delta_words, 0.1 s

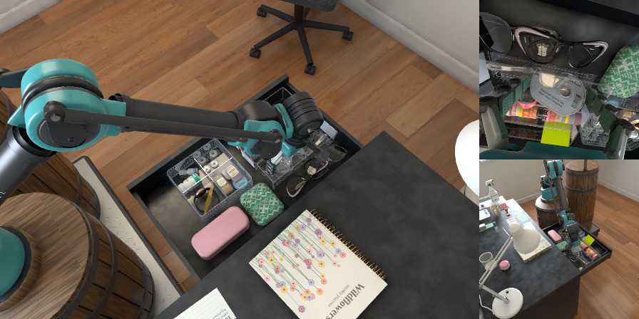R 50 965 526, -9 99 11, -78 0 -62, 111. Camera 1004, -8 87 48, 100 9 0

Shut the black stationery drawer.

R tipaway 0
